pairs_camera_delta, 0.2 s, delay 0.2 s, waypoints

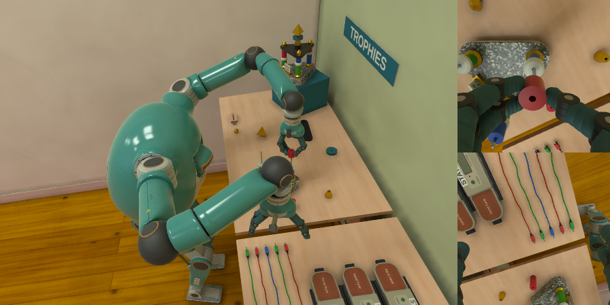R 136 215 864, 12 73 67, -97 -6 24, 126, tips 0 -75 146, 12 74 147, -12 74 147. L 247 -4 1246, 11 74 67, 87 25 -42, 18, tips 0 19 145, 12 -17 146, -12 -16 146. Base. Camera 1056, -11 -74 -66

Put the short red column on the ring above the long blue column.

R: position x=+0 y=+1 z=+0 rotation rx=+0.2 ry=+0.2 rz=+0.2 | L: position x=+3 y=+8 z=+8 grip=-14 thumb thumb_x=+0 thumb_y=-7 thumb_z=-2 index index_x=+0 index_y=+5 index_z=-2 middle middle_x=+0 middle_y=+5 middle_z=-2 | base forward=+0 left=+0 turn_left=+0.0
